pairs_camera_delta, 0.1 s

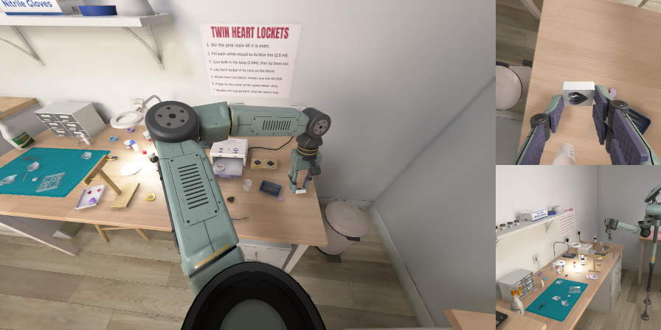R 191 75 616, 2 80 60, -99 9 -8, 37. Base. Head 4 45. Camera 580, 0 -71 -71

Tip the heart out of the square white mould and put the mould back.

position x=+17 y=+1 z=+19 rotation rx=+22.5 ry=-0.4 rz=+3.2 grip=-6 | base forward=+0 left=+0 turn_left=+0.0
